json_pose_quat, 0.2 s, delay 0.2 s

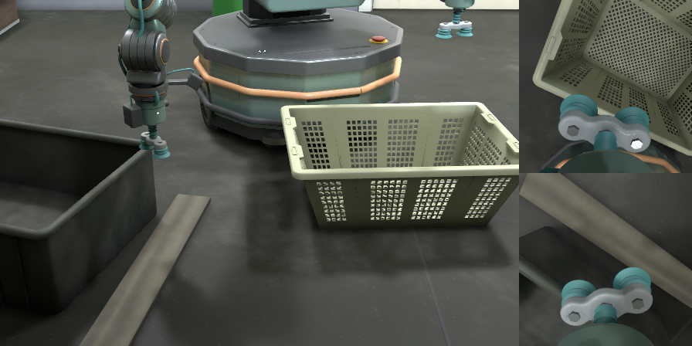R 551 -474 204, -1 1 -100, 93 37 0, 40. L 502 158 355, 0 0 -100, 0 -100 0, 40. Camera 1682 -605 722, -86 25 -45, 28 96 0
{"right": {"position": [0.551, -0.474, 0.204], "rotation": [0.006, -0.563, -0.827, -0.001], "gripper": 0.040}, "left": {"position": [0.502, 0.158, 0.355], "rotation": [0.002, 1.000, 0.000, 0.001], "gripper": 0.040}}

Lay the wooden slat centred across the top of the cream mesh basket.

{"right": {"position": [0.591, -0.480, 0.133], "rotation": [0.003, -0.772, -0.635, 0.000]}, "left": {"position": [0.498, 0.182, 0.355], "rotation": [0.000, 1.000, 0.000, 0.000]}}
